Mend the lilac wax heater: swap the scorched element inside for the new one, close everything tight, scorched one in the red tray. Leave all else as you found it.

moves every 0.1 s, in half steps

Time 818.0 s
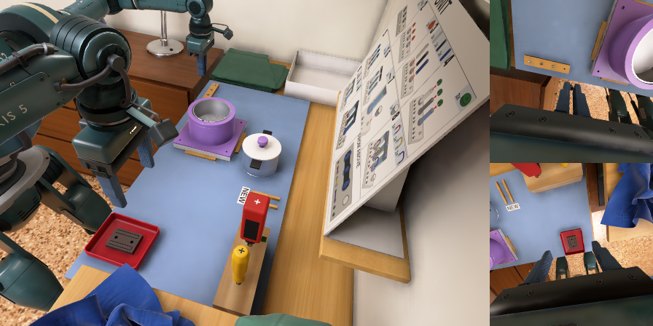C546 R463593325500600500473500404076e417550268 L473625475500600501472501404008e402578496

L481480406
L478494398498500501500
L478500396
L480502395
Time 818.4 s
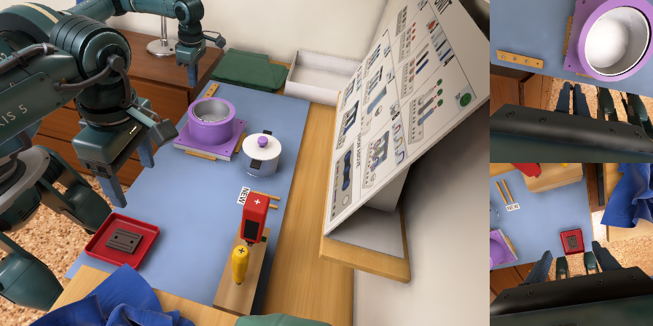C546 R463593325500600500473500404076e417550268 L469624453500600501472501404008e407578495

L480502397
L478502398
L478504398
L480512402
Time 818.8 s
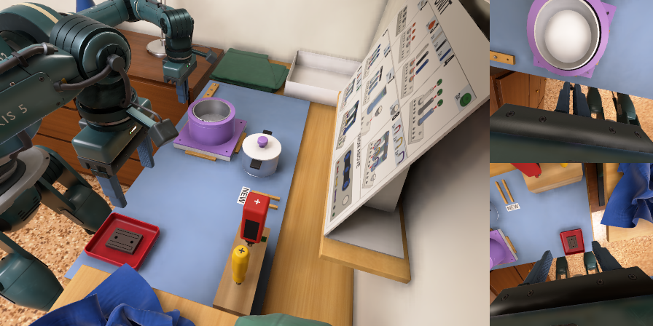C546 R463593325500600500473500404076e417550268 L464625431500600501472501404008e420581492

L483542422
L488572445
L495586474
L498582492
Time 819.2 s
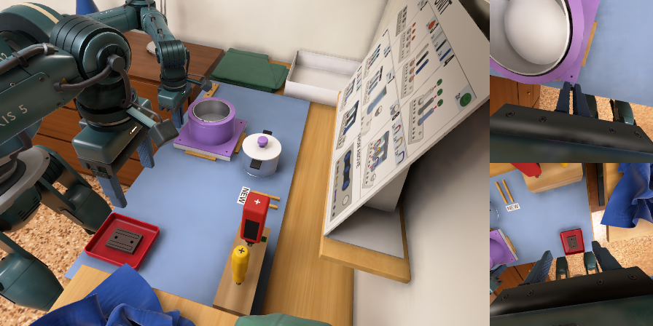C546 R463593325500600500473500404076e417550268 L462640421499600500472500404008e429585488

L498560501
L501532502499500498500
L501514502
hold
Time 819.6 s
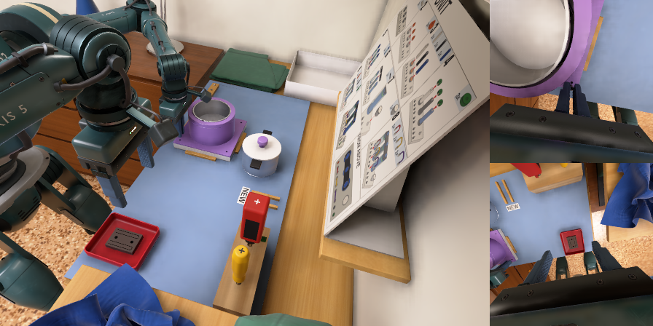C546 R463593325500600500473500404076e417550268 L462646421500600500472500404008e428586488

L500500500
hold
L502500499
L502510499
L502518499
L499520498
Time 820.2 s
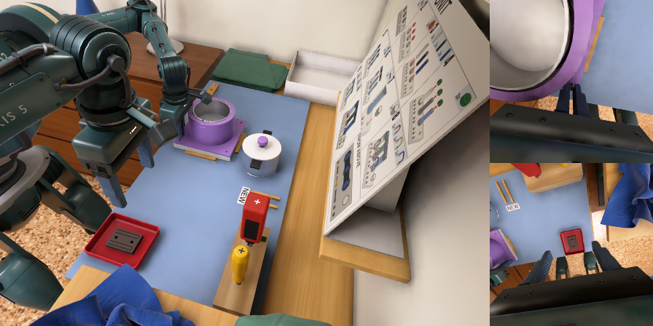C546 R463593325500600500473500404076e417550268 L462648421500600500472500404008e429587488

L499516498
L500510500
hold
hold
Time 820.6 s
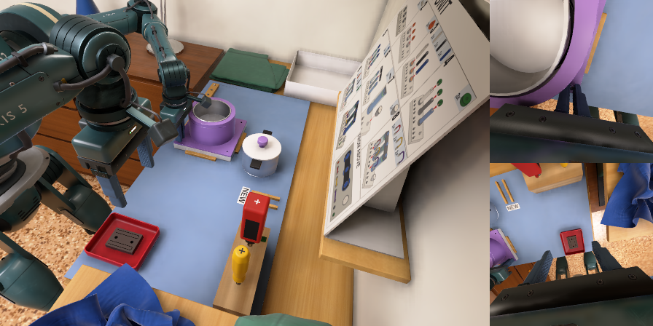C546 R463592325500600500473500404076e417550268 L462651421500600500472500404008e429587488

hold
L502504499e504494499
L502508499500504500500
L504506499500530500500
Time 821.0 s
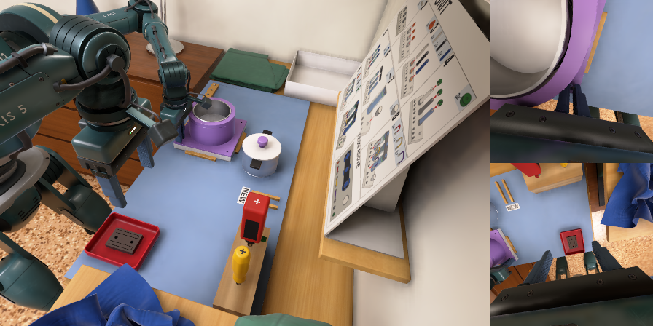C546 R463593325500600500473500404076e417550268 L462651421500600500471500404008e429587487

L501504498500560500500
L501504498499572498500
L501504498498570501500
L501498498498544501500
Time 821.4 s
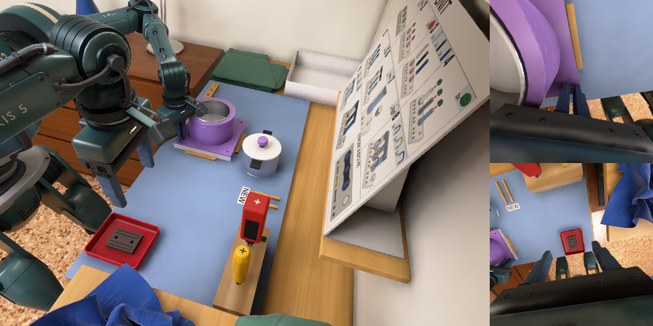C546 R463592325500600500473500404076e417550268 L462651421500600500430500428008e429587487

L501494498
L501492498499504498500
hold
hold
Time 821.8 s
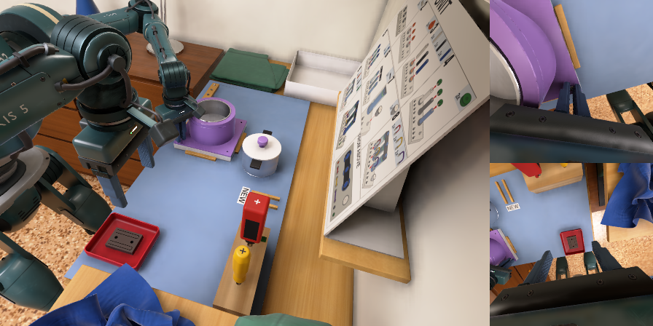C546 R463593325500600500473500404076e417550268 L462651421500600500425500433008e429587487

hold
L499494498500500500512
hold
hold
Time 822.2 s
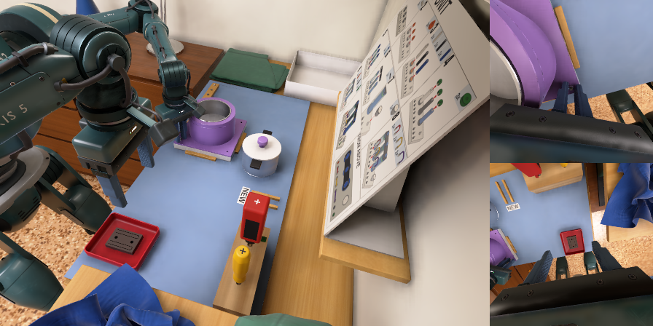C546 R463592325500600500473500404076e417550268 L462650421500600500425500434018e429587487

hold
L500484500500498500500
L500456500500496500500
L500426500500490500500
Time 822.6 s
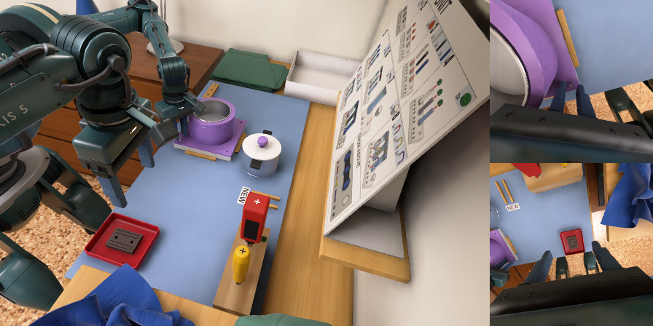C546 R463593325500600500473500404076e417550268 L462646421500600500426500432020e429586488

L501404502500480500500
L506404521500474500500
L511422553500476500500
L517450580501480502500
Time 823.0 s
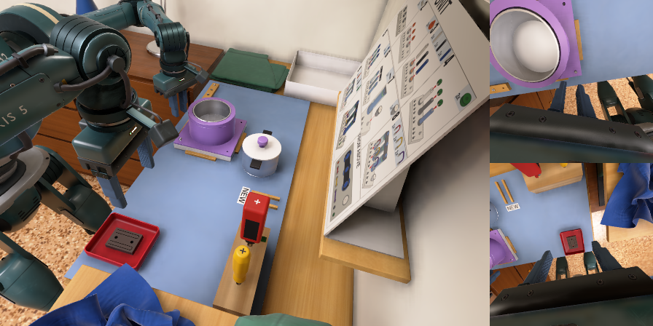C546 R463593325500600500473500404076e417550268 L463627426501600500438501422020e425582490

L520478598501486502500
L523496606500490500500
L523500608500492500500
L523500608500492500500
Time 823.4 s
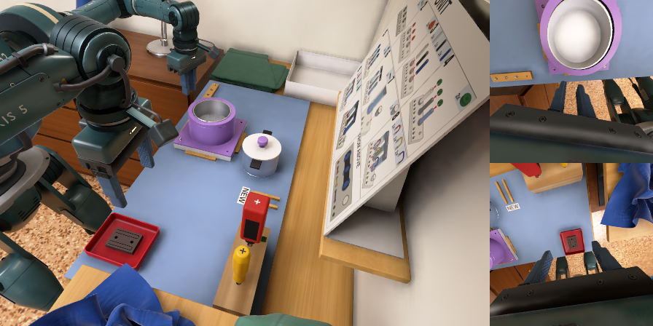C546 R463593325500600500473500404076e417550268 L467624445500600500445500417020e410579495

L523500608502492499500e461498509
L523500608502492499500
L523500608502492499500
L523506606502492499500
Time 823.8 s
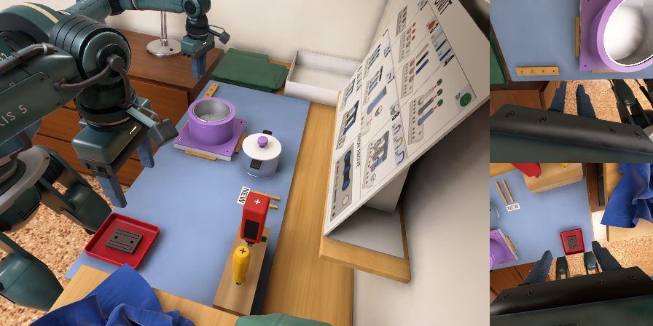C546 R463593325500600500473500404076e417550268 L473624471500600500450500413020e403578496

L522512604502492499500
L518536589500486500500
L513572559502478499500
L507592531502474499500
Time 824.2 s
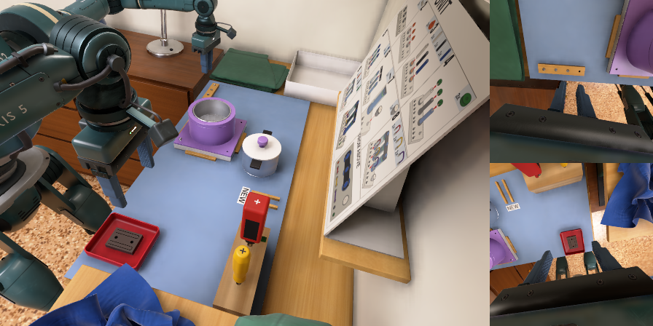C546 R463593325500600500473500404076e417550268 L477632490500600500460500408020e402577496

L503596510502476499500
L500580500502484499500
L500550500
L500524500499498498500
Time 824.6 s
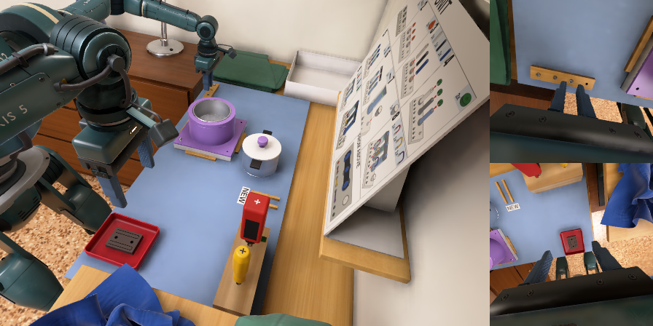C546 R463593325500600500473500404076e417550268 L477648491500600500472500404020e405578496

L499508498
L499502498500500500500
L500500500
hold
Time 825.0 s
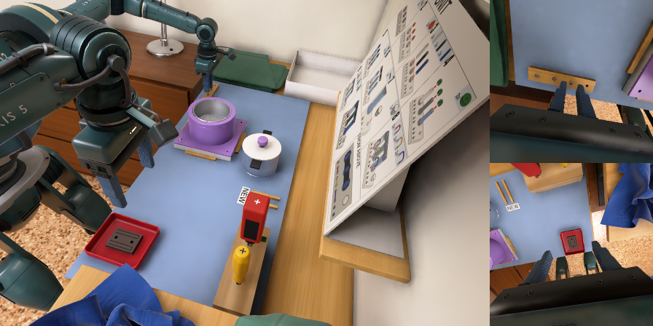C546 R463593325500600500473500404076e417550268 L477650491500600500472500404020e405578496

L500508500
L500522500
L500530500
L500526500
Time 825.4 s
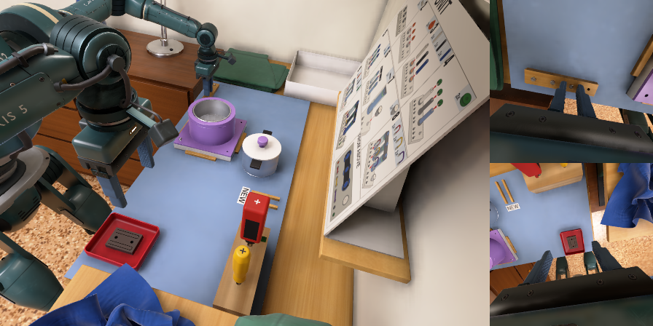C546 R463593325500600500473500404076e417550268 L477654491500600500472500404020e406578496

L500518500
hold
hold
hold
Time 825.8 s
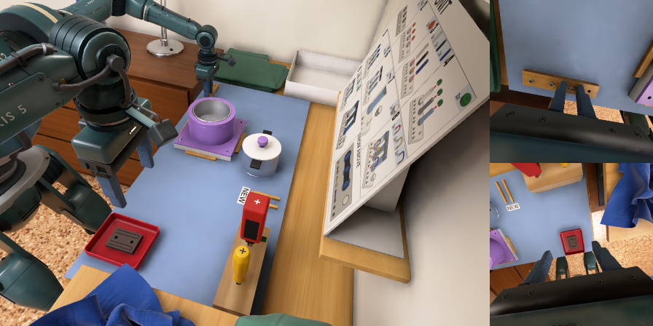C546 R463593325500600500473500404076e417550268 L477656491500600500472500404020e406578496

L500504500500500500480
hold
hold
hold
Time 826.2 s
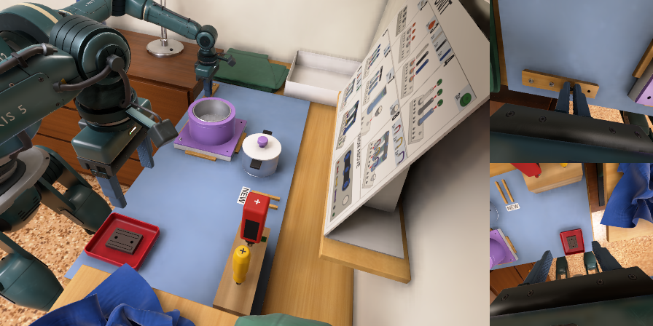C546 R463593325500600500473500404076e417550268 L477656491501600500472500404008e406578496

L500492500
L503468497e492504502
L514458483500508500500
L529468462500524500500
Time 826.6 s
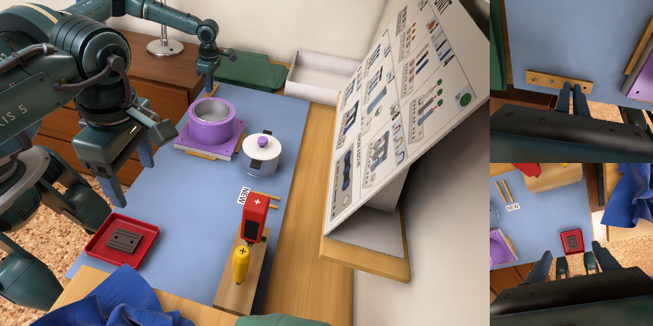C546 R463592325500600500473500404076e417550268 L479650489501600500467500405008e406579496

L541480446501534502500
L545486441501536502500
L545488441500536500500
L545488441499538498500
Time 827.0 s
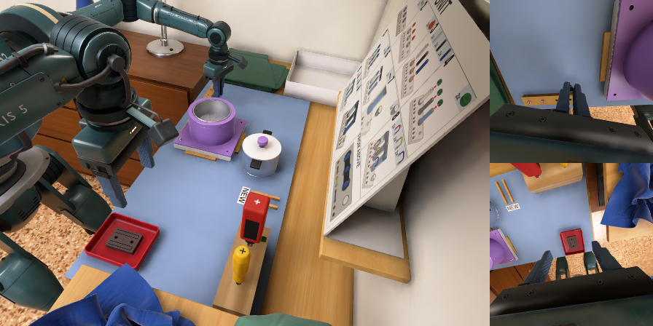C546 R463592325500600500473500404076e417550268 L489646476500600500443500418008e415581493

L545490441500538500500
L545490441500536500500
L540490444500536500500
L535492450498536501500
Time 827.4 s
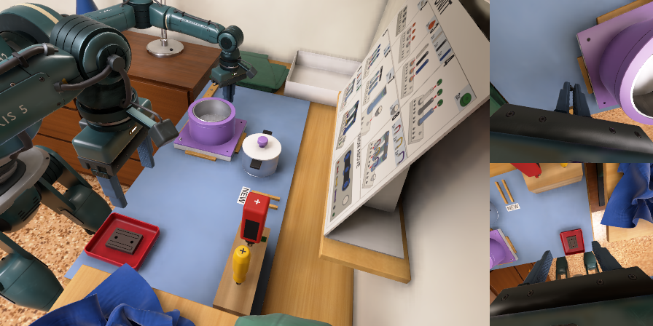C546 R463593325500600500473500404076e417550268 L498644464500600500422500437008e426584489

L529494458498536501500
L525496464500536500500
L521498467500536500500e528500483
L520498469500536500500e525496484
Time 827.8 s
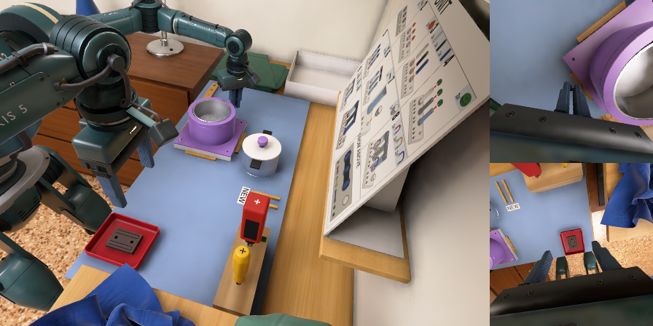C546 R463592325500600500473500404076e417550268 L503643456500600500408500460008e434585485

L520498469499538498500
L520498469500538500500
L520500469500536500500
L517502472500534500500
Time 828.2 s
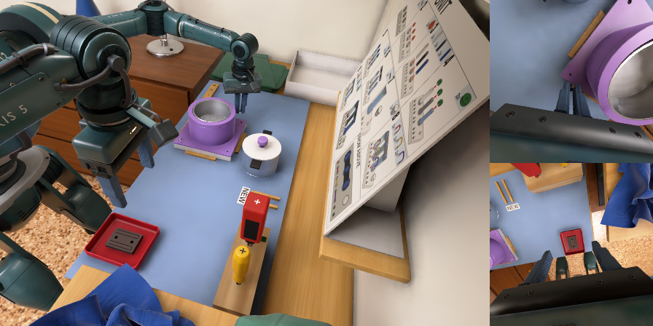C546 R463593325500600500473500404076e417550268 L508643449500600500401500487008e439586481

L513508480500526500500
L507516490
L501518498
L499510498
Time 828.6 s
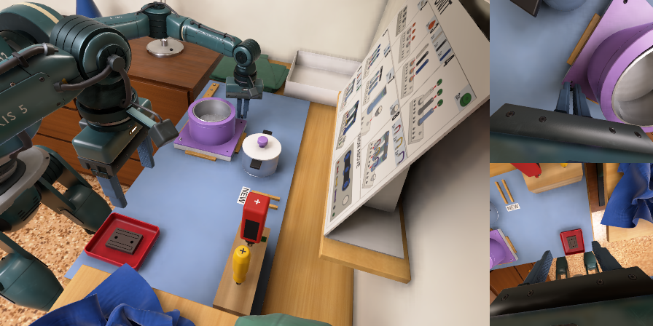C546 R463593325500600500473500404076e417550268 L509646447500600500400500496008e441587479

hold
hold
hold
L500510500
L500520500
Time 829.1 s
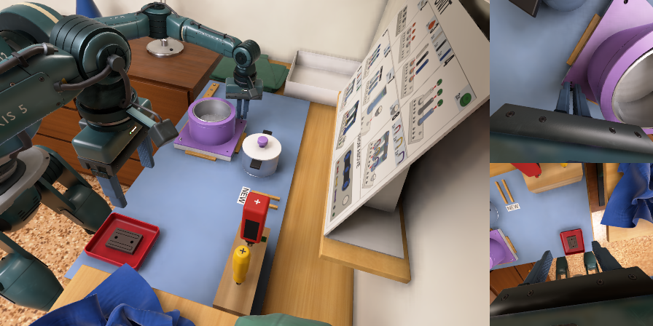C546 R463593325500600500473500404076e417550268 L509647447500600500400500496008e441587479

L500522500
L500516500
L500508500
hold
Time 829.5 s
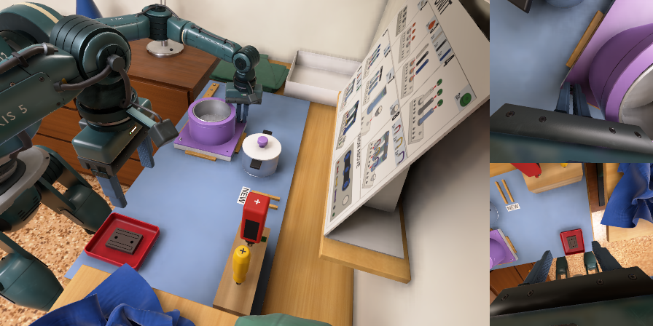C546 R463593325500600500473500404076e417550268 L509650447500600500400500496008e442588479

hold
L501506502
L501508502500506500500
L500506500500532500500
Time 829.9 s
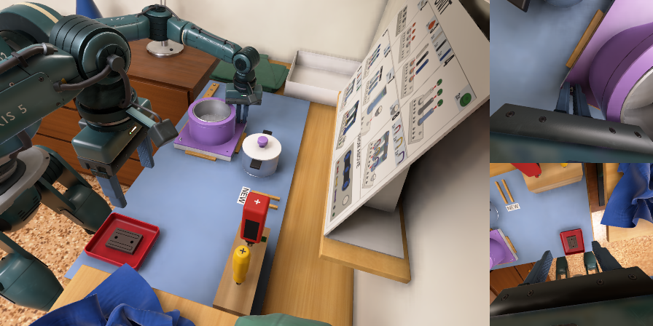C546 R463592325500600500473500404076e417550268 L509651447500600500400500497008e442588479

L500504500500560500500
L500504500498572501500
L498504501498570501500
L500498500500544500500
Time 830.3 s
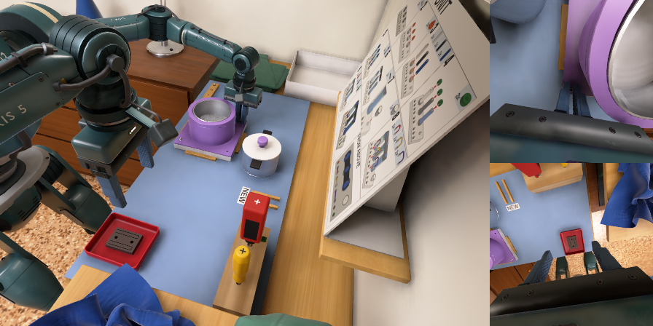C546 R463593325500600500473500404076e417550268 L509651447500600500407500538008e441588479

L500494500500518500500
L500494500500504500500
hold
hold
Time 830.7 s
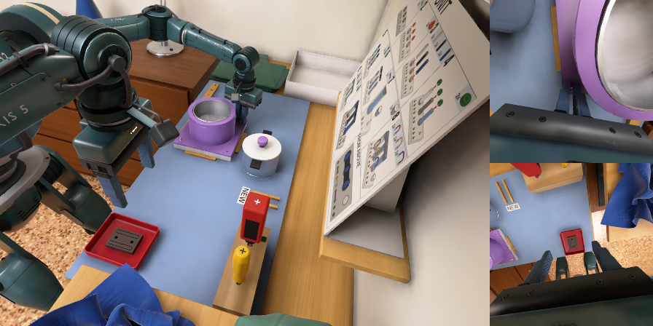C546 R464593325500600500473500404076e417550268 L509651447500600500413500550008e441589479

L500494500500500500512
hold
hold
hold
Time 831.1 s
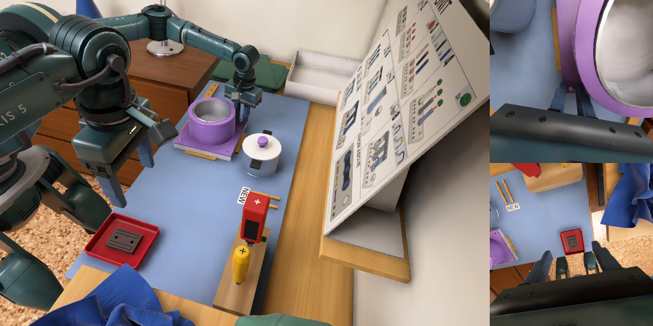C546 R463592325500600500473500404076e417550268 L509650447500600500413500550020e441588479

L499492502500498500500
L496472507500494500500
L493468519500486500500
L486484531500474500500
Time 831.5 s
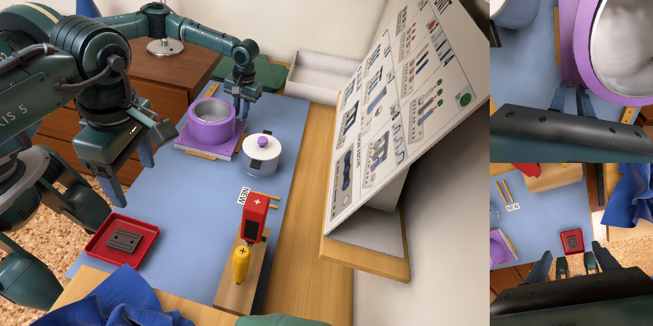C546 R463593325500600500473500404076e417550268 L508646449500600500411500545020e440587480

L483498541500466500500
L481502543500464500500
L481502543500462500500
L481500543500462500500
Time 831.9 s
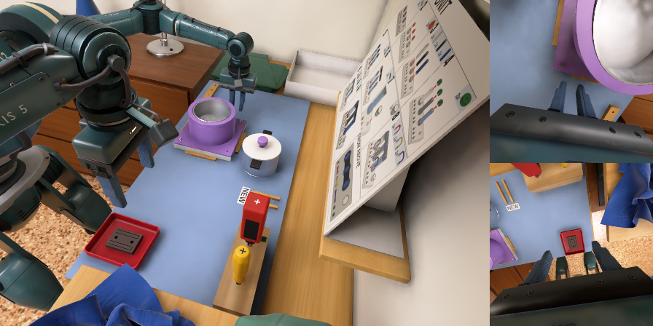C546 R463593325500600500473500404076e417550268 L504645457500600500403500523020e434586485

L481500543502464499500
L481502543502464499500
L483502542500464500500
L481500543500464500500
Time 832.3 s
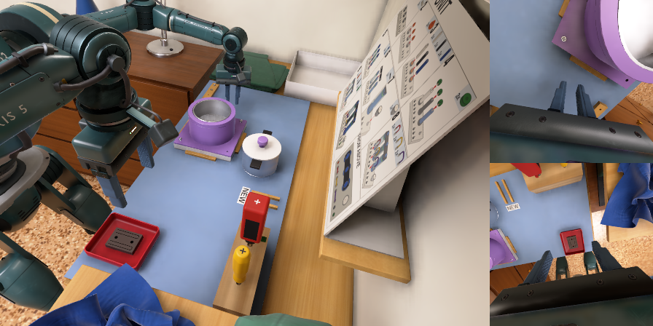C546 R463593325500600500473500404076e417550268 L500646466500600500400500495020e428585488

L481500543500464500500
L483500541500464500500
L483502542500464500500
L481502543500464500500
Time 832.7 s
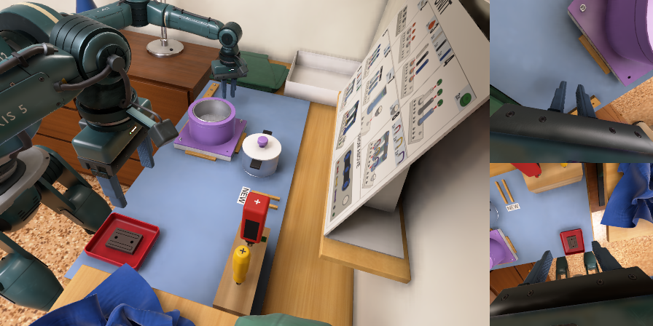C546 R463593325500600500473500404076e417550268 L496646476500600500406500465020e423583491

L479500544500464500500
L481500543500462500500
L483502542500462500500
L481502543500464500500
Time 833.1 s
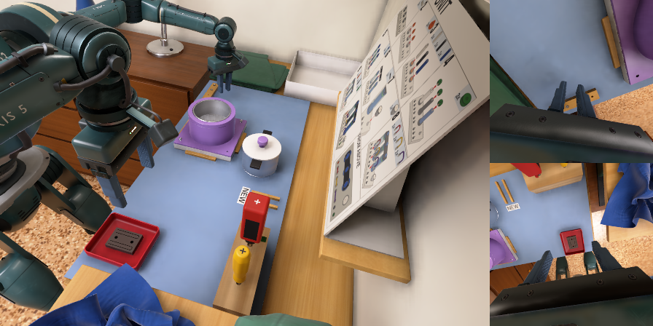C546 R463593325500600500473500404076e417550268 L492646486500600500420500440020e418581493

L481500543502464501500
L481500543502464501500
L481500543500464500500
L481502543500464500500e481500508
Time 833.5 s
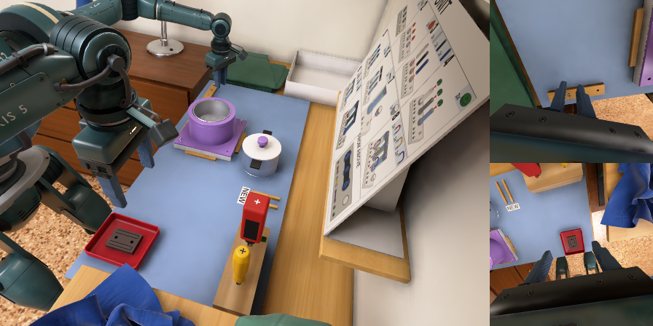C546 R463593325500600500473500404076e417550268 L489646494500600500436500423020e414580494

L481502543500464500500e483502507
L481500543500464500500e485498506
L483500541500464500500e487496504
L483506536502466499500e490498503
